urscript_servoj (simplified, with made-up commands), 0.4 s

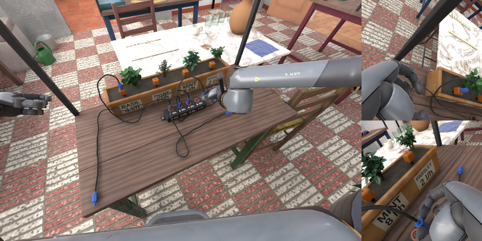R joints 84 78 -98 118 -147 41 -19, 587 -150 876, 44 67 -60, 69 -68 -25, 3, tips 17 31 107, 25 57 109, 6 45 64, -14 43 57. L joints 107 130 -128 112 -38 43 -142, 466 350 1006, 17 -91 -38, -71 -38 60, 13, tips 17 -26 108, 26 -67 108, 6 -44 75, -13 -40 66. Torso joints 584. Base. Camera 124 -7 1331, 59 -6 -80, -10 -100 0
right: servoj([1.4619, 1.3614, -1.7041, 2.0548, -2.5671, 0.7141, -0.3281])
right: rq_move(247)
right: set_thumb([0.017, 0.031, 0.107])
right: set_index([0.025, 0.057, 0.109])
right: set_middle([0.006, 0.045, 0.064])
right: set_ring([-0.014, 0.043, 0.057])
left: servoj([1.8626, 2.2622, -2.2348, 1.9590, -0.6635, 0.7545, -2.4813])
left: rq_move(219)
left: set_thumb([0.017, -0.026, 0.108])
left: set_index([0.026, -0.067, 0.108])
left: set_middle([0.006, -0.044, 0.075])
left: set_ring([-0.013, -0.040, 0.066])
set_torso([0.584])
set_base([0.000, 0.000, 0.0000])

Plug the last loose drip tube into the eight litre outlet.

right: servoj([1.4572, 1.3431, -1.7005, 2.0409, -2.5699, 0.7175, -0.3239])
right: rq_move(255)
right: set_thumb([0.017, 0.035, 0.106])
right: set_index([0.025, 0.053, 0.107])
right: set_ring([-0.013, 0.042, 0.057])
left: servoj([1.8632, 2.2606, -2.2363, 1.9572, -0.6617, 0.7544, -2.4826])
left: set_index([0.026, -0.068, 0.109])
set_base([0.000, 0.000, 0.0001])
